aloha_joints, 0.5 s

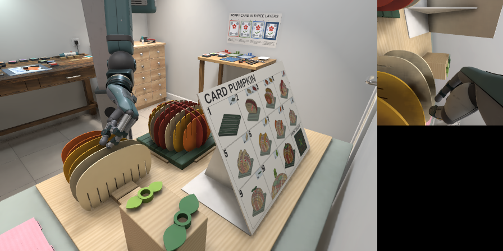R joints 94 83 75 -41 -57, -4 -702 979, -54 -53 -65, 62 -77 12, 3, tips 15 34 124, 16 60 125, 6 43 74. Torso joints 941. Base. Camera 105 -1142 1246, 16 87 -47, 98 -18 1
[1.633, 1.453, 1.303, -0.722, -0.991, 0.03, 0.015, 0.034, 0.124, 0.016, 0.060, 0.125, 0.006, 0.043, 0.074, 0.941, 0.000, 0.000, 0.000]

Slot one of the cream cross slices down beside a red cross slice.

[1.631, 1.495, 1.262, -0.725, -0.990, 0.00, 0.015, 0.038, 0.124, 0.016, 0.056, 0.125, 0.006, 0.043, 0.074, 0.941, 0.000, 0.000, 0.000]
